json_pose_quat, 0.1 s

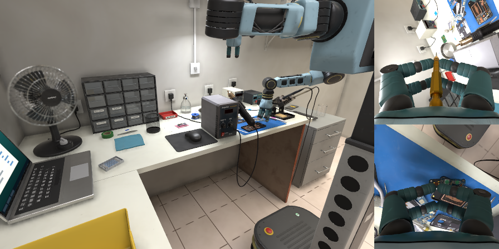R 418 -42 784, -1 2 -100, -48 87 3, 0, tips 19 -8 109, 19 8 109, -19 6 108, -19 -6 108. L 459 200 1170, 55 -42 -72, -57 44 -69, 4, tips 19 10 109, 19 -11 109, -19 -5 108, -19 6 107. Base. Camera -335 847 1214, 83 -41 -39, -45 -89 -2
{"right": {"position": [0.418, -0.042, 0.784], "rotation": [0.004, 0.250, -0.968, -0.012], "gripper": 0.000, "thumb": [0.019, -0.008, 0.109], "index": [0.019, 0.008, 0.109], "middle": [-0.019, 0.006, 0.108], "ring": [-0.019, -0.006, 0.108]}, "left": {"position": [0.459, 0.200, 1.170], "rotation": [0.166, -0.412, 0.831, -0.336], "gripper": 0.004, "thumb": [0.019, 0.010, 0.109], "index": [0.019, -0.011, 0.109], "middle": [-0.019, -0.005, 0.108], "ring": [-0.019, 0.006, 0.107]}, "base": [0.000, 0.000, 0.000]}

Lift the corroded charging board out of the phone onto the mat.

{"right": {"position": [0.418, -0.042, 0.785], "rotation": [0.005, 0.236, -0.972, -0.011], "thumb": [0.019, -0.005, 0.107], "index": [0.019, 0.003, 0.104], "middle": [-0.019, 0.003, 0.106], "ring": [-0.019, -0.003, 0.105]}, "left": {"gripper": 0.000, "thumb": [0.019, 0.005, 0.106], "index": [0.019, -0.002, 0.103], "middle": [-0.019, 0.000, 0.104], "ring": [-0.019, 0.000, 0.104]}}
